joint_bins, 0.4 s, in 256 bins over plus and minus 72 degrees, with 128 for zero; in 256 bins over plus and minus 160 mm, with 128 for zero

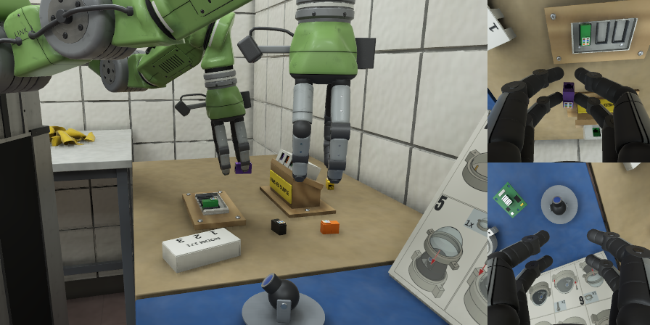R joints 12 7 87 21 116 152 14, 548 -299 197, 0 0 -100, 0 100 0, 45, tips 18 -31 147, 18 30 147, -18 30 147, -18 -30 147. L joints -36 -38 96 54 42 -134 11, 406 -1 115, 15 4 -99, -30 95 -1, 12, tips 18 14 146, 18 -14 147, -18 -15 147, -18 15 147. Torso joints 740. Base. Camera 526 -749 303, -13 96 -24, 99 14 1

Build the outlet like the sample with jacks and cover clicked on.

128 128 128 128 128 128 128 91 128 128 128 128 128 128 128 128 128 128 128 128 125 88 119 171 122 136 133 25 128 128 128 128 128 128 128 128 128 128 127 128 128 128 128 128
